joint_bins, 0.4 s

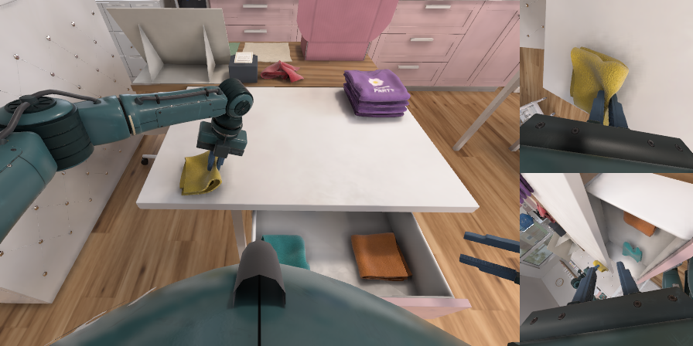R joints 88 116 -126 108 164 -48 3, 284 -405 865, 57 70 -43, -61 1 -79, 37. L joints 81 15 -95 71 75 -99 62, 522 122 844, -4 34 -94, 9 -93 -34, 9. Torso joints 364. Base. Head 0 49. Camera 107 0 1289, 66 0 -75, 0 -100 0

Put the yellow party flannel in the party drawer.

128 128 128 128 128 128 128 87 143 148 141 156 146 128 129 13 128 128 128 128 128 128
